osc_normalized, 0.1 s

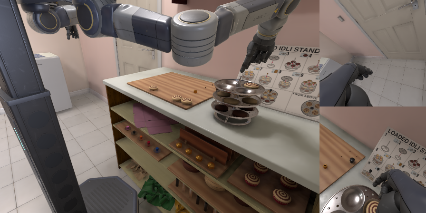R 466 -550 1085, -7 24 -97, 100 4 -6, 49, tips 15 3 124, 15 90 126, 7 44 74, -10 41 64, -22 40 57. L 335 503 1167, 0 0 -100, -79 -61 0, 96, tips 15 12 123, 21 -106 124, 4 -106 125, -13 -107 122, -28 -104 102. Base. Camera -237 -687 1230, 70 56 -44, 62 -78 -1

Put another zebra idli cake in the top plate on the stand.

[-0.003, 0.145, -0.033, -0.014, -0.012, 0.057, -0.02, 0.000, 0.000, 0.000, 0.000, 0.000, 0.000, 0.000, 0.000, 0.000, 0.000, 0.000, 0.000, 0.000, 0.000, 0.000, 0.000, 0.000, 0.000, 0.000, 0.000, 0.000, -1.00, 0.000, 0.000, 0.000, 0.000, 0.000, 0.000, 0.000, 0.000, 0.000, 0.000, 0.000, 0.000, 0.000, 0.000, 0.000, 0.000, 0.000, 0.000]
